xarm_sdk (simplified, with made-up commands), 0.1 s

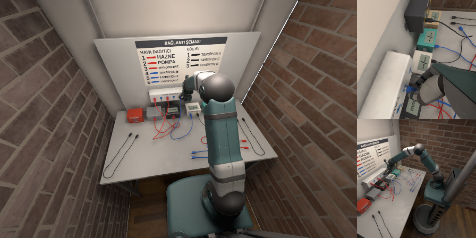R 729 60 205, 56 57 -61, -3 -71 -70, 1, tips 17 36 124, 16 58 125, 7 45 62. Base. Head -7 50. Camera 16 164 811, 64 -8 -77, -12 -99 0
arm.set_servo_cartesian([729.4, 60.0, 205.5, -131.0, -22.2, -26.2])
arm.set_gripper_position(5)
arm.move_thumb(16.7, 36.2, 123.9)
arm.move_index(16.2, 58.4, 124.9)
arm.move_middle(6.6, 45.1, 62.3)
base.move(0.0, 0.0, 0.0)
head.move(-6.8, 50.1)

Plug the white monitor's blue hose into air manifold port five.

arm.set_servo_cartesian([736.0, 63.3, 206.6, -130.3, -22.5, -27.0])
arm.set_gripper_position(0)
arm.move_thumb(22.7, 72.2, 104.9)
arm.move_index(23.5, 21.8, 103.1)
arm.move_middle(6.6, 45.2, 62.3)
base.move(-0.1, 0.0, 0.0)
